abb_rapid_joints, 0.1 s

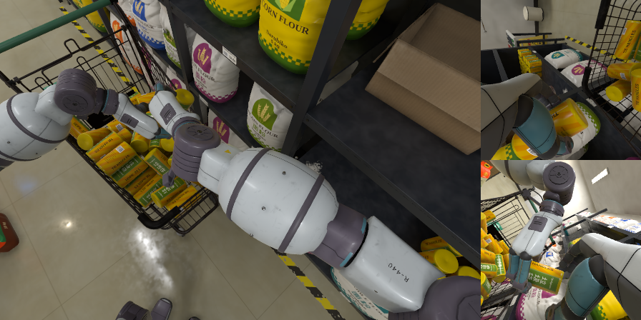R joints 101 40 -94 123 25 -39 34, 659 91 1139, 61 18 -77, 23 89 39, 81, tips 22 7 153, 29 109 155, 6 108 154. L joints 45 46 -27 119 70 -65 -96, 681 171 1047, 82 -13 -55, 35 88 32, 51, tips 22 -23 153, 30 -94 154, 6 -95 154. Torso joints 527. Base. Camera 348 -226 1675, 42 19 -89, 44 -90 2
T_ROB_R: MoveAbsJ [101.3,40.4,-93.5,123.0,25.2,-39.2,33.5], vmax, fine, tool0;
T_ROB_R: g_MoveTo 80.6;
T_ROB_R: Set_thumb [21.7,7.4,153.1];
T_ROB_R: Set_index [29.4,108.6,154.8];
T_ROB_R: Set_middle [5.9,108.3,154.2];
T_ROB_L: MoveAbsJ [44.6,46.5,-26.6,118.8,69.8,-65.0,-96.2], vmax, fine, tool0;
T_ROB_L: g_MoveTo 51.4;
T_ROB_L: Set_thumb [22.3,-22.9,152.9];
T_ROB_L: Set_index [30.3,-94.3,154.0];
T_ROB_L: Set_middle [6.3,-94.9,154.1];
Set_torso [527.3];
Set_base [0.0,0.0,0.0];

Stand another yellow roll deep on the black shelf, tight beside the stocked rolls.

T_ROB_R: MoveAbsJ [101.5,37.5,-93.3,121.5,24.1,-38.6,35.0], vmax, fine, tool0;
T_ROB_R: g_MoveTo 80.9;
T_ROB_R: Set_thumb [21.3,7.2,153.1];
T_ROB_R: Set_index [29.4,108.4,154.8];
T_ROB_R: Set_middle [5.9,108.1,154.2];
T_ROB_L: MoveAbsJ [44.5,46.5,-26.6,118.9,69.9,-64.9,-96.2], vmax, fine, tool0;
T_ROB_L: g_MoveTo 36.7;
T_ROB_L: Set_thumb [23.4,-44.5,148.3];
T_ROB_L: Set_index [29.8,-79.8,151.4];
T_ROB_L: Set_middle [6.5,-85.7,152.1];
Set_base [0.1,0.0,0.0];
